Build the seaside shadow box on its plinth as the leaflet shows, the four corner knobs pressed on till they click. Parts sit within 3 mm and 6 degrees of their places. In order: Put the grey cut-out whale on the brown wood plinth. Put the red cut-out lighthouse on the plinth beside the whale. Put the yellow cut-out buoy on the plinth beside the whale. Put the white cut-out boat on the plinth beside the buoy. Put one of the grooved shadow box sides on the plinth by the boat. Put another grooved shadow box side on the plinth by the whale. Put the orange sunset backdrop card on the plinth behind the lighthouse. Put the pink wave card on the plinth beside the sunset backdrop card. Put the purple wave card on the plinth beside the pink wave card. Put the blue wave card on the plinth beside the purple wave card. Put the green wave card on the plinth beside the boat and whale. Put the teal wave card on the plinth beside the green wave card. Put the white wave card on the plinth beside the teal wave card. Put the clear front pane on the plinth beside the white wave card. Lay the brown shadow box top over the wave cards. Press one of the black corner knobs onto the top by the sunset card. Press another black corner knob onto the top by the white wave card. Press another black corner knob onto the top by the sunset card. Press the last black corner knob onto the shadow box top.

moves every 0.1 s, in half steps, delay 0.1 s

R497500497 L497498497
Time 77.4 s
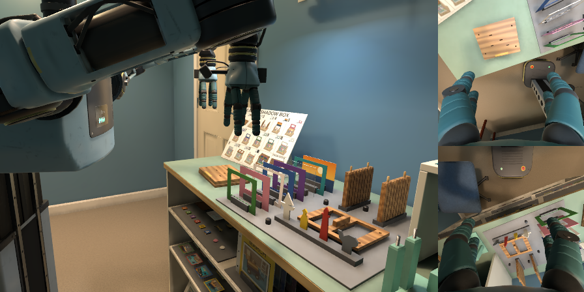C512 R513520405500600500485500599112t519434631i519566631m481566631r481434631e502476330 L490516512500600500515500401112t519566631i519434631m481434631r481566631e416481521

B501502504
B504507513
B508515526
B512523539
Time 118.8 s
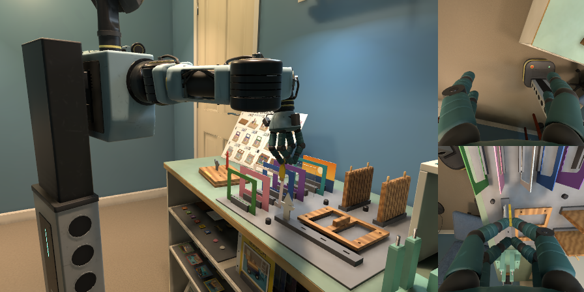C512 R549549443510598481587500549000t519492631i519507631m481506630r481494630e519498381 L403516596500600500572500430112t519566631i519434631m481434631r481566631e339481558

R435528621502506501500e561482604 Le500500500
R433526620502506500500
R432526618502506500500
R432528616502506500500
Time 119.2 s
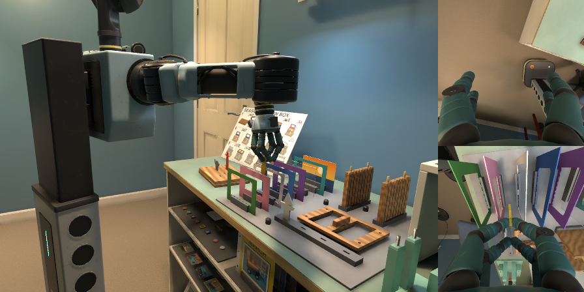C512 R537554466510598480589500545000t519492631i519507631m481506630r481494630e532495403 L403516596500600500572500430112t519566631i519434631m481434631r481566631e339481558

R429530614502506501500
R427530613
R425532611502504501500e506502632
R423534612504506501500
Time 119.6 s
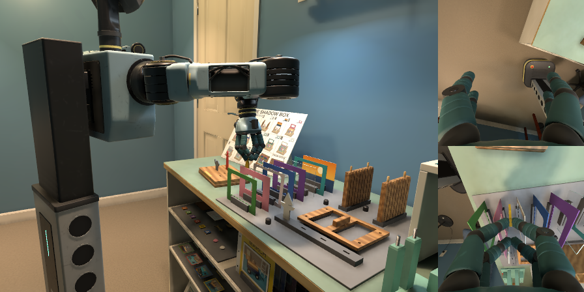C512 R527559484509598480590501543000t519492631i519507631m481506630r481494630e536495420 L403516596500600500572500430112t519566631i519434631m481434631r481566631e339481558

R422534608504506499500
R425532603504506499500
R430530592502504500500
R440524575502504501500
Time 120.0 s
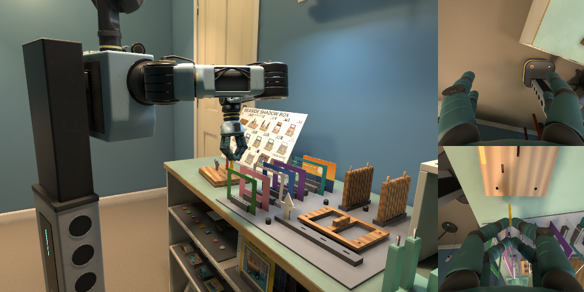C512 R512565505508598480592500539000t519492631i519507631m481506630r481494630e532498447 L403516597500600500572500430112t519566631i519434631m481434631r481566631e339481558

R454520555
R471514534
R484508518
hold
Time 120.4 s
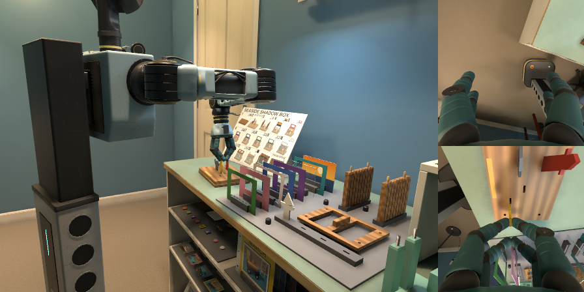C512 R505568514508598480593501538000t519492631i519507631m481506630r481494630e529500456 L403516597500600500572500430112t519566631i519434631m481434631r481566631e339481558

hold
R500500498502500500500
hold
hold
